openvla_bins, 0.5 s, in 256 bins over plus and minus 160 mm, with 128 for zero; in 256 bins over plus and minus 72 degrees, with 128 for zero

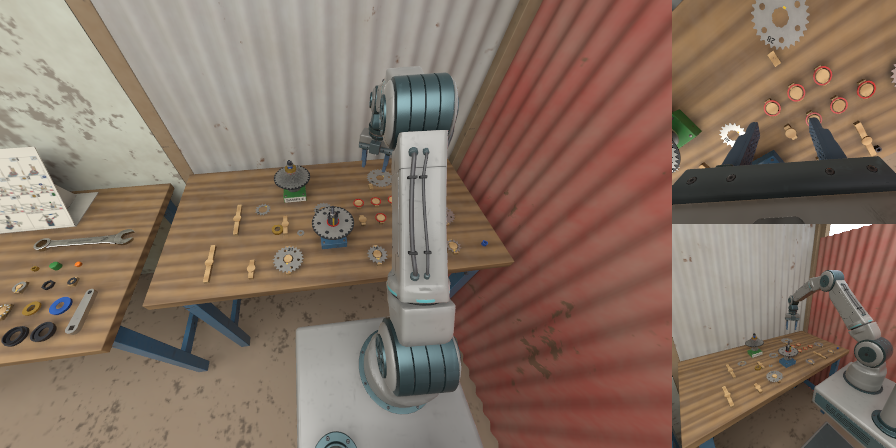R 132 -202 842, 0 61 80, 93 30 -22, 61. Base. Head -7 52. Camera 729, 0 -61 -79

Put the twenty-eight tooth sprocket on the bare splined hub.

179 102 201 128 133 136 141 128 128 128 128 128
